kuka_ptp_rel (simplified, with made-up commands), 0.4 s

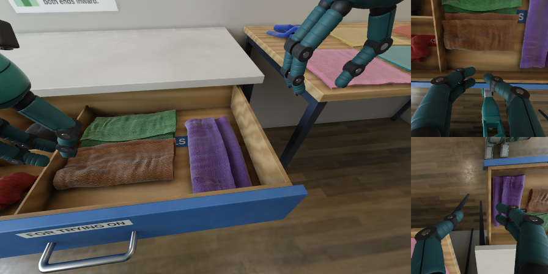R joints 84 66 -79 114 91 -80 -25, 406 -203 931, -1 -1 -100, -2 100 -1, 58, tips 0 -38 146, 12 37 147, -12 37 147. L joints 94 65 -103 130 -108 62 -1, 351 184 875, 13 0 -99, 0 -100 0, 14, tips 0 16 145, 12 -15 146, -12 -15 146. Torso joints 489. Base. Head -6 46. Camera 189 -8 1048, 69 -7 -72, -10 -100 0

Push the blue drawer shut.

R: PTP_REL {A1 -0.06, A2 0.50, A3 0.11, A4 -0.10, A5 0.18, A6 -0.05, A7 -0.61}
R: GRIP(58.5)
L: PTP_REL {A1 -0.89, A2 0.35, A3 -0.23, A4 2.92, A5 -2.99, A6 0.65, A7 3.21}
L: GRIP(14.1)
